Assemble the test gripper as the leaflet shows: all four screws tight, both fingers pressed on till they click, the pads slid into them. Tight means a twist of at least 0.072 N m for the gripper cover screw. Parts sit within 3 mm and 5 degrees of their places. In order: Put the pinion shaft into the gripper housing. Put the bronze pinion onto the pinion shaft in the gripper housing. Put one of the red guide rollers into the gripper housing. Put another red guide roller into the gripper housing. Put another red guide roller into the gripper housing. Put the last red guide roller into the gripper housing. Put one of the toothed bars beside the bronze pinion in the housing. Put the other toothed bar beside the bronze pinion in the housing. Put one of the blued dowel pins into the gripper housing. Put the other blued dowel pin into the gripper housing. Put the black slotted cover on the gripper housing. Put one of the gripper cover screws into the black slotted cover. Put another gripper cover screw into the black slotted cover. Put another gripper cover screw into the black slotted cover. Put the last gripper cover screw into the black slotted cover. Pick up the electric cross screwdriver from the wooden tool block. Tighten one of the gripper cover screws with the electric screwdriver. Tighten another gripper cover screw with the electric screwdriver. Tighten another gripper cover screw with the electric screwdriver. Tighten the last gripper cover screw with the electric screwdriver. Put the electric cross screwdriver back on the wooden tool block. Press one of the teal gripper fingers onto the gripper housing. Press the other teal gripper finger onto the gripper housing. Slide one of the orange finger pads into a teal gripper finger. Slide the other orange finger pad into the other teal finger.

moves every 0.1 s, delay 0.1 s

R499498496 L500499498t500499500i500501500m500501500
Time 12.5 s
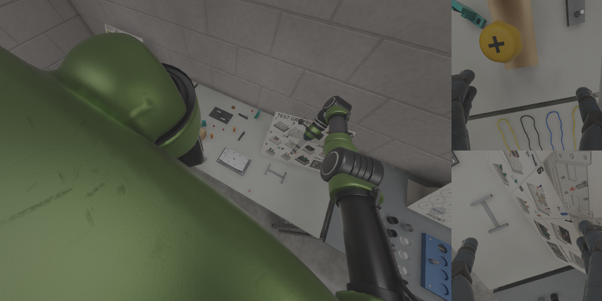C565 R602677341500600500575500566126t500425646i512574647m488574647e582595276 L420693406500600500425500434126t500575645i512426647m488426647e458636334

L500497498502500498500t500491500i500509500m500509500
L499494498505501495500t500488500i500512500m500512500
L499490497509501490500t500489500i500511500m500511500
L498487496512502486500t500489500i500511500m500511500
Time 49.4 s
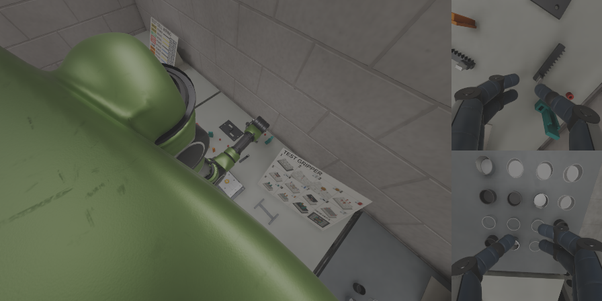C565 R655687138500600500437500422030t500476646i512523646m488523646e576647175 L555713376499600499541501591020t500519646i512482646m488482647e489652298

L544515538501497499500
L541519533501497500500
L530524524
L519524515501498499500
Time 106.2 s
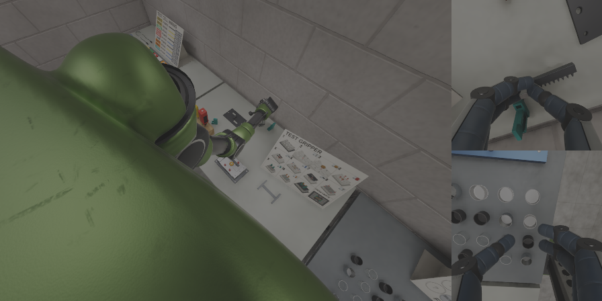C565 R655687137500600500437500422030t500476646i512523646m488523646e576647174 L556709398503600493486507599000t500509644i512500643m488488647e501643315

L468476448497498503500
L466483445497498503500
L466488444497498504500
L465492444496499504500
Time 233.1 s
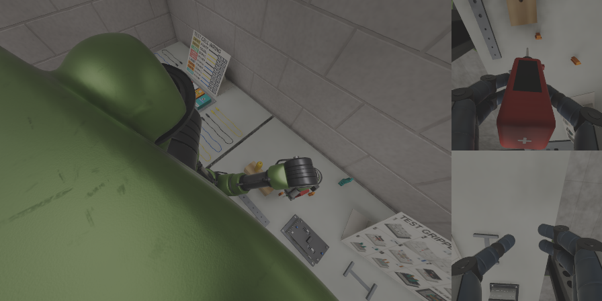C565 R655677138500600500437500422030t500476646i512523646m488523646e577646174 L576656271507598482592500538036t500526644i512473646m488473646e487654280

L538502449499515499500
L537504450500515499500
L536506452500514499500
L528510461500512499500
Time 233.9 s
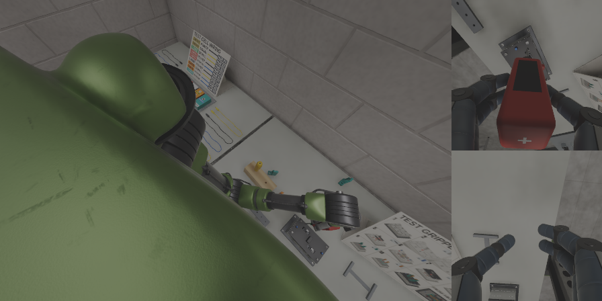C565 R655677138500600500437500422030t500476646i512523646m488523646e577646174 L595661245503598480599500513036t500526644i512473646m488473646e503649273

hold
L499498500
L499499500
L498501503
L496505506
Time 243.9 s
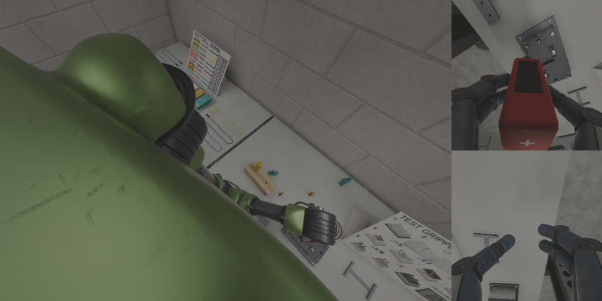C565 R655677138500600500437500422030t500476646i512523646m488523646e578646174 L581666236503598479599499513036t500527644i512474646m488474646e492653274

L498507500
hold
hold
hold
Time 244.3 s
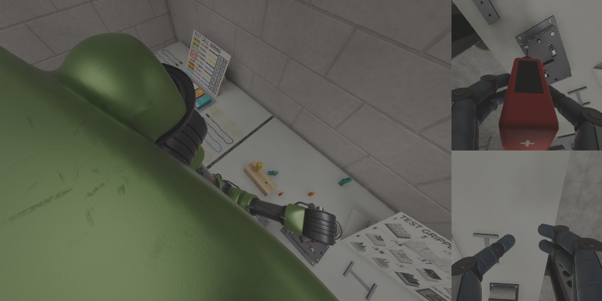C565 R655677138500600500437500422030t500476646i512523646m488523646e578646174 L582666236503598479599499513036t500527644i512474646m488474646e492653274

hold
hold
hold
hold
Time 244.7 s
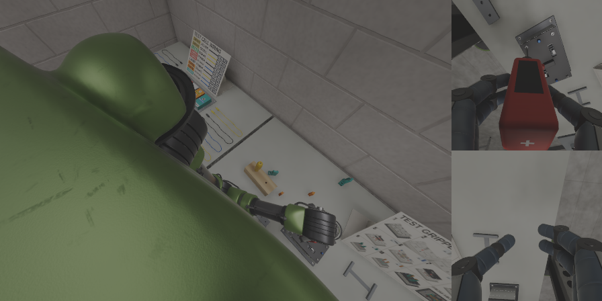C565 R655677138500600500437500422030t500476646i512523646m488523646e578646174 L581666236503598480599499513036t500527644i512474646m488474646e492653274

hold
hold
hold
hold
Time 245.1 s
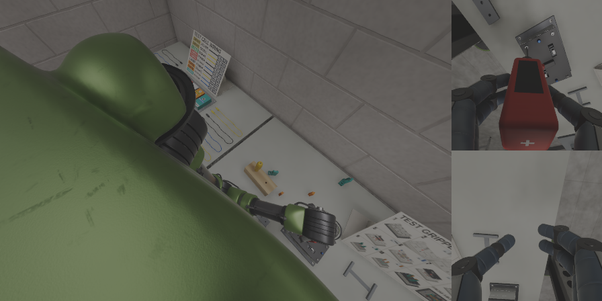C565 R655677138500600500437500422030t500476646i512523646m488523646e578646174 L581666236503598480599499513036t500527644i512474646m488474646e492653274

hold
hold
hold
hold
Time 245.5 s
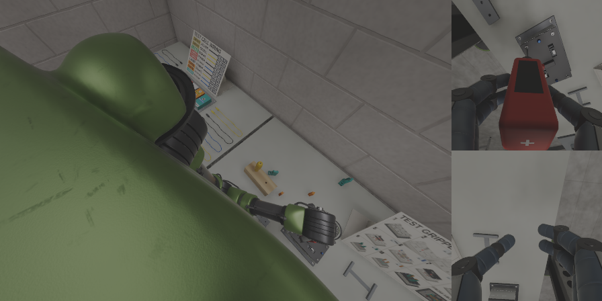C565 R655677138500600500437500422030t500476646i512523646m488523646e578646174 L581667236503598480599499513036t500527644i512474646m488474646e491653274

hold
hold
hold
hold
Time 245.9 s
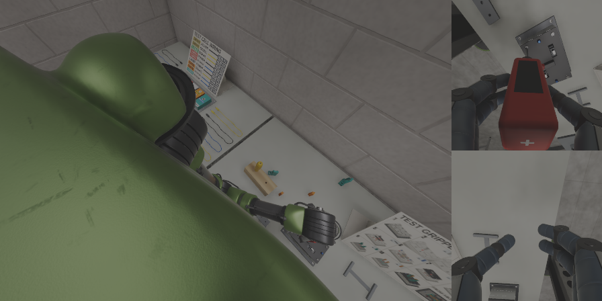C565 R655677138500600500437500422030t500476646i512523646m488523646e578646174 L581667236503598480599499513036t500527644i512474646m488474646e491653274

hold
hold
hold
hold
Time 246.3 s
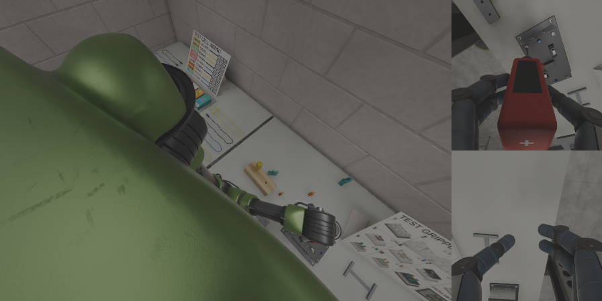C565 R655677138500600500437500422030t500476646i512523646m488523646e577646175 L581667236504598480599499514036t500527644i512473646m488474646e491653274

hold
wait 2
L498505502
hold
hold
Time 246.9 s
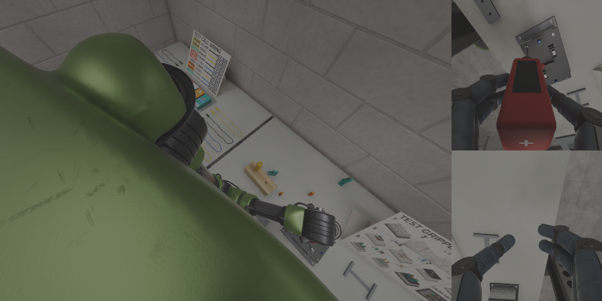C565 R655677138500600500437500422030t500476646i512523646m488523646e578646175 L581667236504598479599499515036t500526644i512473646m488474646e491653274

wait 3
L498502501
L498500501500501500500
L498500500500496500500
L498500500500491500500
L498500500500489500500
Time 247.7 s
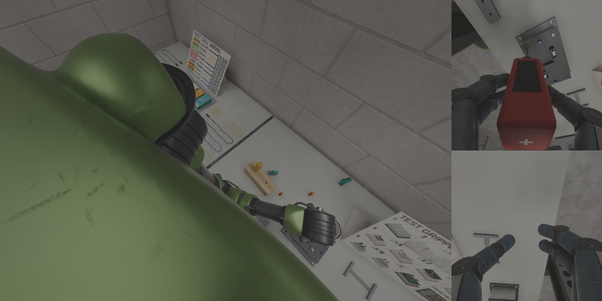C565 R655677138500600500437500422030t500476646i512523646m488523646e577646174 L581666236504598480598500518036t500526644i512473646m488474646e491653274

L498500500500490500500
L498500500501493500500
L498499500
L498497500
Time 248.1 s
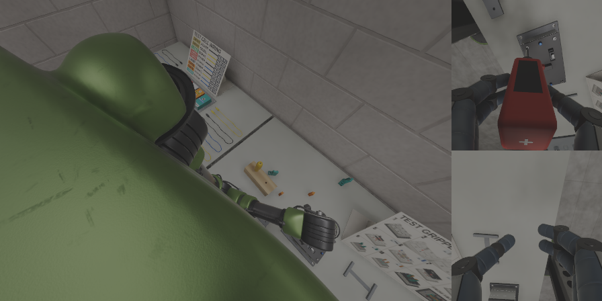C565 R655677138500600500437500422030t500476646i512523646m488523646e577646174 L581666236506598481596500529036t500527644i512473646m488474646e491653273

L499494500
L499489500
L501483499
L508480496
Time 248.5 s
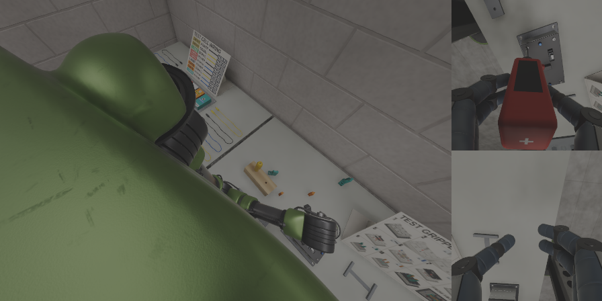C565 R655677138500600500437500422030t500476646i512523646m488523646e577646174 L581664236506598481595500530036t500527644i512473646m488474646e492652272

L519480491499501499500
L533484485
L545488480500502499500
L551492477500502499500
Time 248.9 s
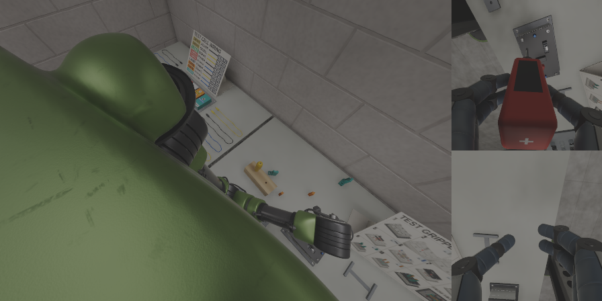C565 R655677138500600500437500422030t500476646i512523646m488523646e577646174 L589659232507598480596499529036t500527644i512473646m488474646e504648267

L553496477500502499500
L552500477499502499500
L549504479499502499500
L538509483
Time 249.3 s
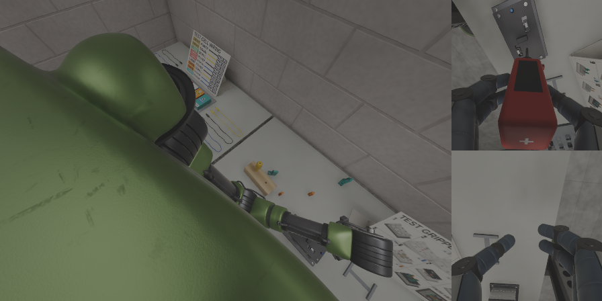C565 R655677138500600500437500422030t500476646i512523646m488523646e577646175 L606658225506598480596499526036t500527644i512473646m488474646e515643263

L525512489500501498500
L512509494
L503504498
hold
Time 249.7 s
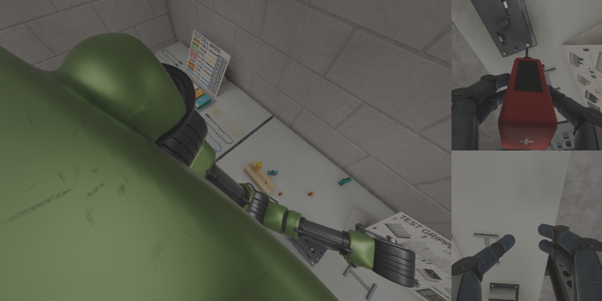C565 R654677138500600500437500422030t500476646i512523646m488523646e577646175 L617662220507598480597499525036t500527644i512473646m488474646e522638260

hold
hold
L498503502500500500500
L498507503500500501500
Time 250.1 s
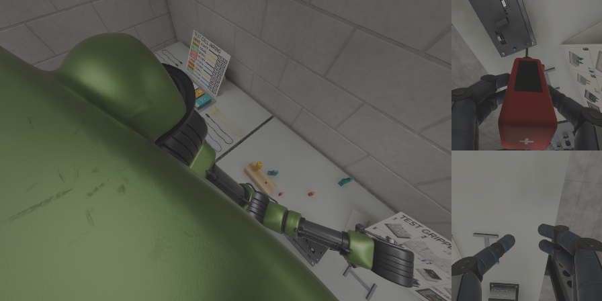C565 R655677138500600500437500422030t500476646i512523646m488523646e577646174 L618662220507598480597498525036t500527644i512473646m488474646e522638260

L497509503
L498507502
L498506501
L498507500
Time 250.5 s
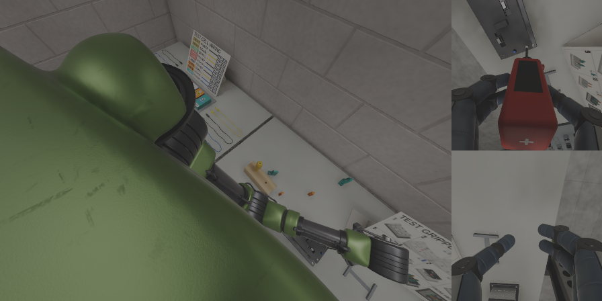C565 R655677138500600500437500422030t500476646i512523646m488523646e577646174 L618665221507598480597499525036t500527644i512473646m488474646e521638260

L498508500
L498508500
hold
hold
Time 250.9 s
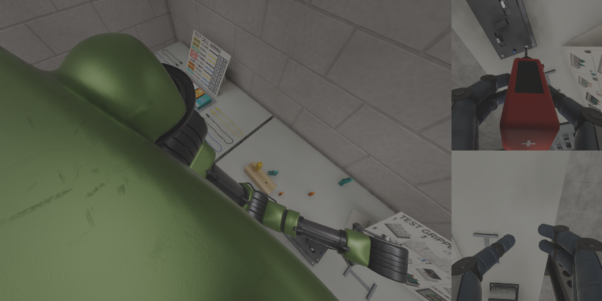C565 R655677138500600500437500422030t500476646i512523646m488523646e578646174 L618665221507598479597499525036t500527644i512474645m488474645e522638260

L498508501
L497508501
hold
hold
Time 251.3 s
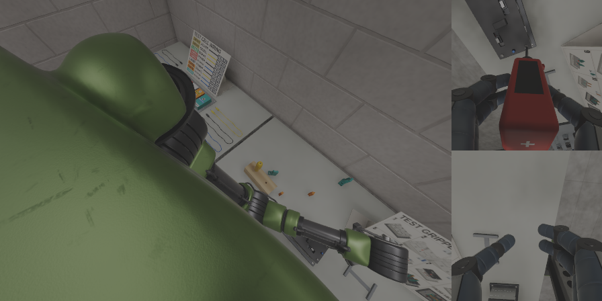C565 R655677138500600500437500422030t500476646i512523646m488523646e577646174 L618665221507598479597498525036t500527644i512474645m488474645e522638260

L497508500
L498508500
hold
L497508500501500501500
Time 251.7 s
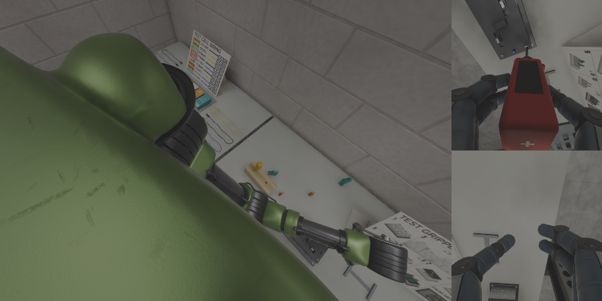C565 R655677138500600500437500422030t500476646i512523646m488523646e577646174 L618665221507598479597498525036t500527644i512474645m488475645e522638260

hold
L497508500
hold
L497508501
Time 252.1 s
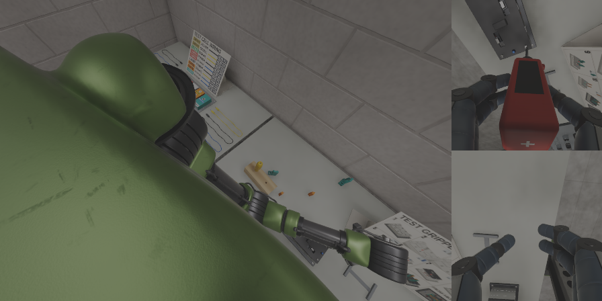C565 R655677138500600500437500422030t500476646i512523646m488523646e577646174 L618666221507598480597498525036t500527644i512474645m488475645e522638260

L497508501
hold
hold
hold
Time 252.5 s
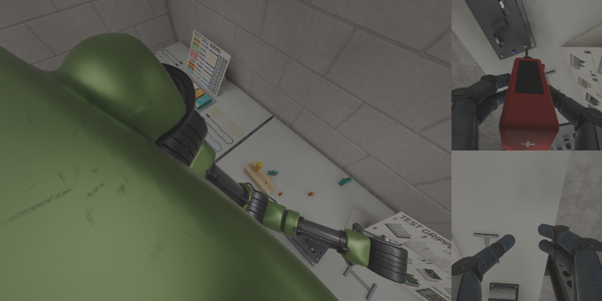C565 R655677138500600500437500422030t500476646i512523646m488523646e577646174 L618666221507598480597498525036t500527644i512474645m488475645e522638260

hold
hold
hold
hold
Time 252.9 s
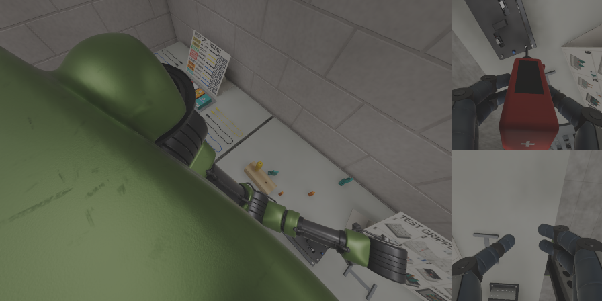C565 R655677138500600500437500422030t500476646i512523646m488523646e577646174 L618666221507598480597498525036t500527644i512474645m488475645e522638260

hold
hold
hold
hold
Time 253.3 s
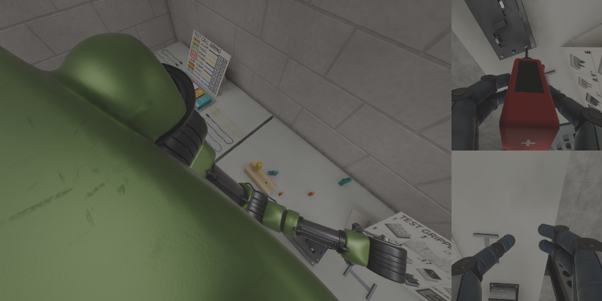C565 R655677138500600500437500422030t500476646i512523646m488523646e577646174 L618666221507598480597498525036t500527644i512474645m488475645e522638260

hold
hold
hold
hold
